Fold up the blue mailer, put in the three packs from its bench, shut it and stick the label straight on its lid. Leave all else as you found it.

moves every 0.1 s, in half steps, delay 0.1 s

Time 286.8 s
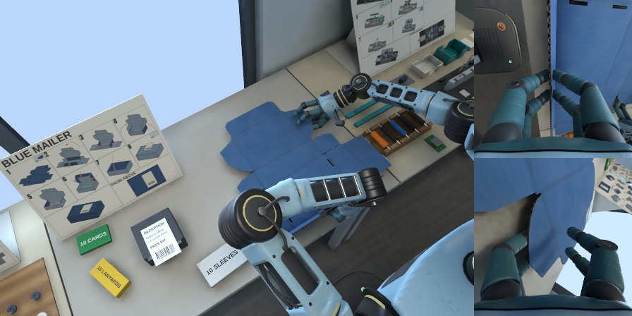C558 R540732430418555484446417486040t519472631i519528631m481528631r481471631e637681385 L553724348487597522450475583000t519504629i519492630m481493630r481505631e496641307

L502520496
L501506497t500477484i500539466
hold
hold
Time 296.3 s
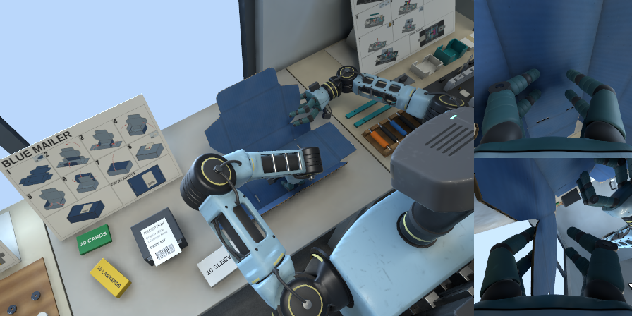C558 R529716424414519452535453419040t519472631i519528631m481528631r481472631e632691400 L522736383480591537456458580039t519527631i519472631m481472631r481528631e475648330

R540490523t499501501
R578484543502500496500
R599494554517494485500 Li500475501
R590512548534484472500
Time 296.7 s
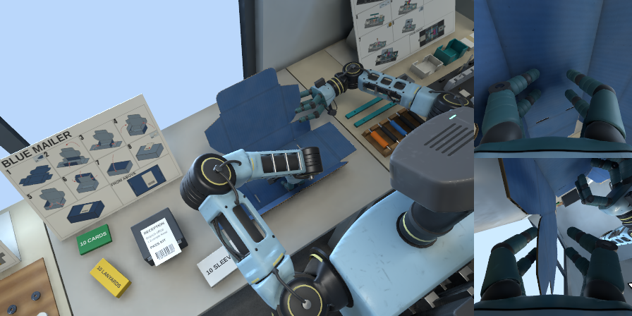C558 R536714429415520452535454418040t518471632i519528631m481528631r481472631e634690400 L522736383480591537456458580039t519527631i519472631m481472631r481528631e475648330

R558536530555476457500t500500499
R531554512569470444500
R510566501578466436500
R502570496581466434500
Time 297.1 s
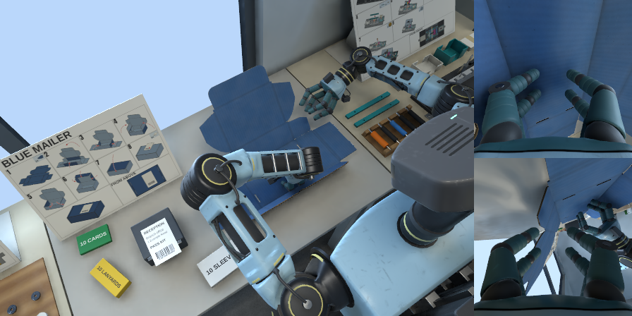C558 R546720433426547452536468413040t518472631i519528631m481528631r481472631e636684402 L522736383480591537456458580039t519527631i519472631m481472631r481528631e475648330

R502572496583466433500
R504566491579468437500
R516532472557476456500
R530494449532486476500
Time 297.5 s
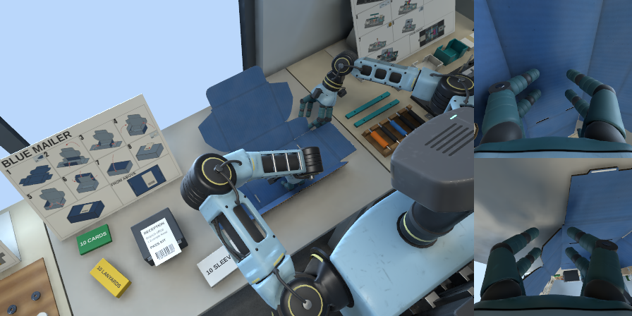C558 R548734433464590476548496412040t518472631i519528631m481528631r481472631e632677404 L522736383480591537456458580039t519527631i519472631m481472631r481528631e475648330

R533466428
R522458414
R493462404r500501500e525482494
R464470400498500497500e489486505
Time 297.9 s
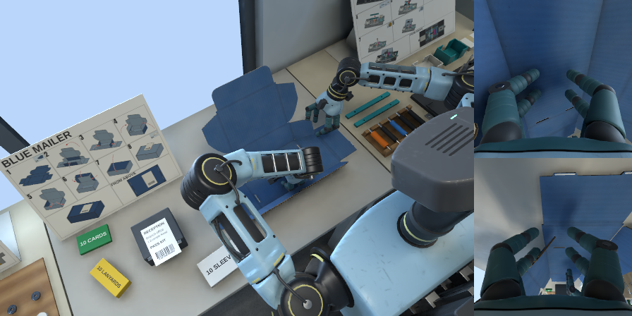C558 R552730422470594484551501414040t518472631i519528631m481528631r481471631e639673403 L522736383480591537456458580039t519527631i519472631m481472631r481528631e475648330

R435486409503500489500e440486518 Li500475500
R412504422509498480500r500502500
R399524454516498472500 Lm500477500
R398540483517498471500
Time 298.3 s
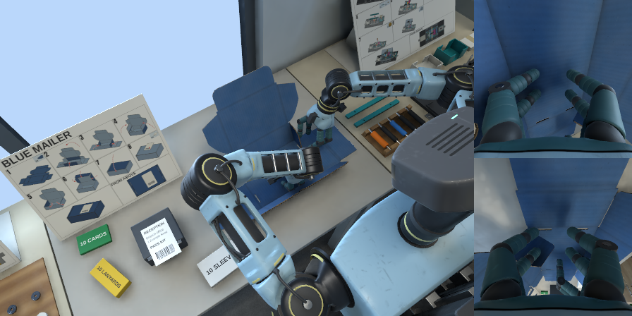C558 R542728408477596486551500414040t518472631i519528631m481528631r481472631e633671405 L522736383480591537456458580039t519527631i519472631m481472631r481528631e475648330

R417542506518500472500 Li500474500
R441538515514500477500 Lm500477501
R469524514509500485500 L501520494i500475501
hold
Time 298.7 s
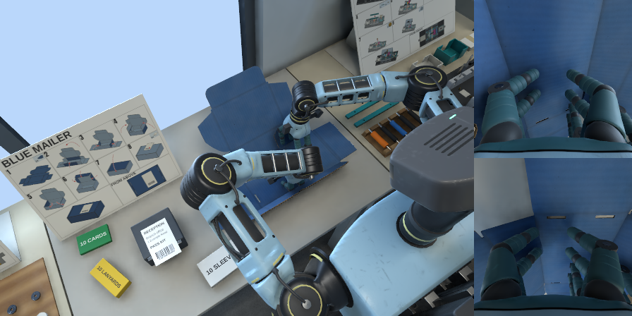C558 R529734408493600495551499414040t518472631i519528631m481528631r481473631e611671406 L522736383480591537456458580040t519527631i519472631m481472631r481528631e475648330

R497500502503500498500r500499500
R507492496499500503500
R535476488490502518500r500497501
R569458486480502536500
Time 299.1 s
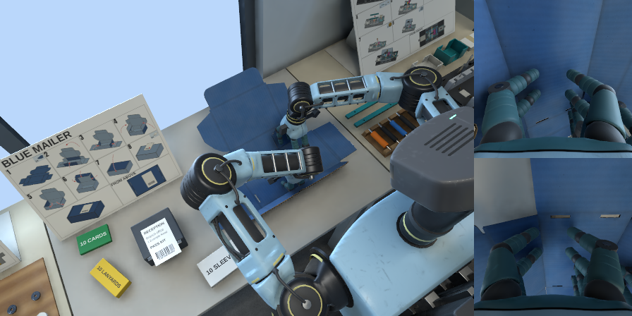C558 R529734408494600496551499414040t518472631i519528631m481528631r481474631e607671406 L522736383480591537456458580039t519527631i519472631m481472631r481528631e475648330

R609452506476500541500
R632454524479500534500
R627458509481498519500
R610462473482496504500r500500499
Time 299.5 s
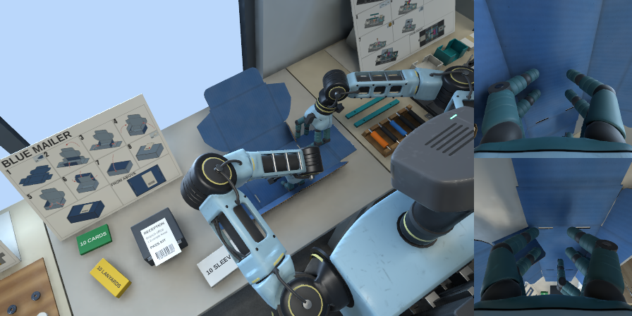C558 R545727409474595485551500414040t518472631i519528631m481528631r481471632e631671405 L522736383480591537456458580040t519527631i519472631m481471631r481528631e475648330

R594464440482494494500
R588468425483492492500
R586482419482492490500
R584500418482492490500
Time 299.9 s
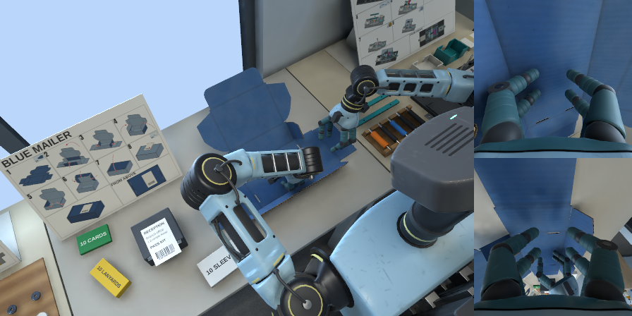C558 R561721400475594476553493416040t518472631i519528631m481528631r481472631e648670399 L522736383480591537456458580040t519527631i519472631m481471631r481528631e475648330

R575530423485494491500 Lm500478502
R562558436
R535584469503500498500 Li500475502
R508588509515504505500
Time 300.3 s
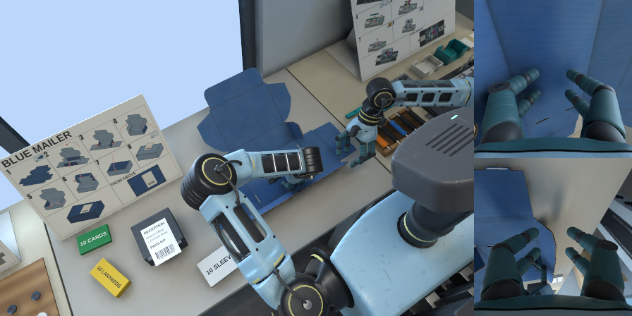C558 R573727389479593469555485418040t518472631i519528631m481528631r481472631e659670393 L522736383480591537456458580040t519527631i519472631m481472631r481528631e475648330

R479548546521508511500e497506502 Lm500478501
R459498567523510514500e486494511 Li500475501
R442464573517508513500
R428456566 Li500475500
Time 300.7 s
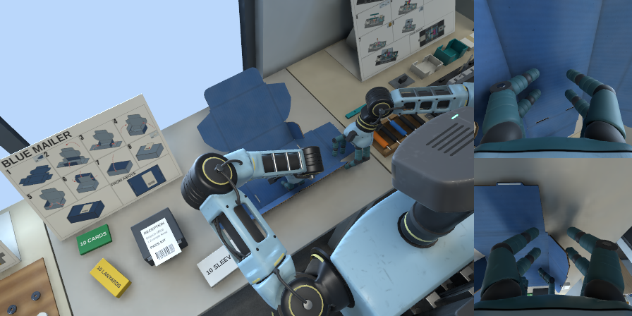C558 R571734394474594478553494415040t518472631i519528631m481528631r481472631e659671392 L522736383480591536456458580039t519527631i519472632m481472632r481528631e475648330

R411462543
R396470517
R389484484504500495500 Lm500478500
R393500455506500491500m500498499
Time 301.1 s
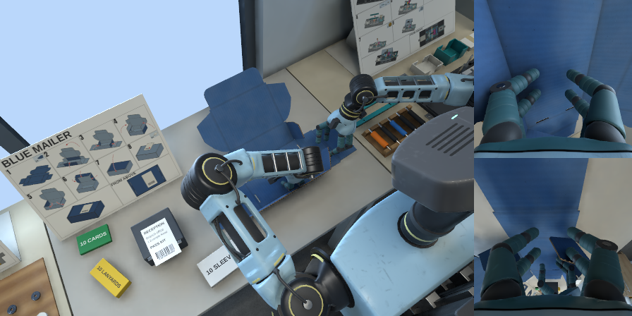C558 R556728402471594482551499414040t518472631i519528631m481529631r481472631e649671399 L522736383480591536456459580039t519527631i519472632m481472632r481528631e475648330

R415520430511500487500
R441534414511502487500
R471536422507502489500m500499500 Li500475500
R490532438505500492500e468506505
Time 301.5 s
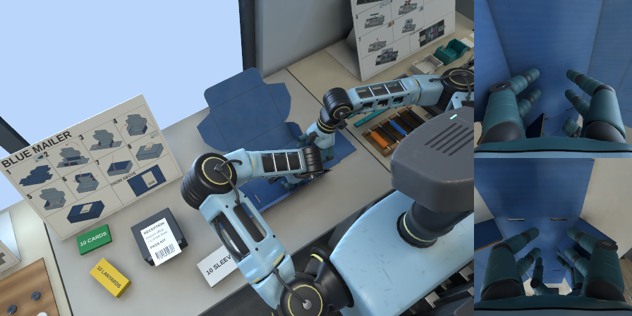C558 R543731392479597487551500414040t518472631i519528631m481527630r481472631e632673405 L522736383480591536456459580039t519527631i519472632m481472631r481528631e475648330

R501520464502500496500
R503512482m500501501
Rm500502501
Li500475500
